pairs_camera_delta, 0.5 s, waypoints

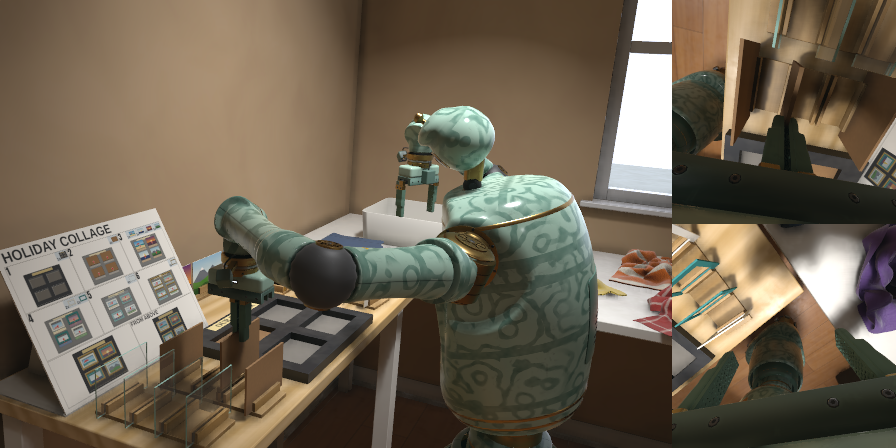R 214 -38 1735, -5 97 24, 76 -12 64, 110. L -173 199 1172, -4 97 24, -91 -13 39, 3. Base. Camera 605, 6 -97 -24

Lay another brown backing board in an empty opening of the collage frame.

R: position x=+0 y=+0 z=+1 | L: position x=+67 y=-20 z=+117 rotation rx=-3.9 ry=+3.1 rz=-16.8 grip=-3 | base forward=+0 left=+0 turn_left=+0.0
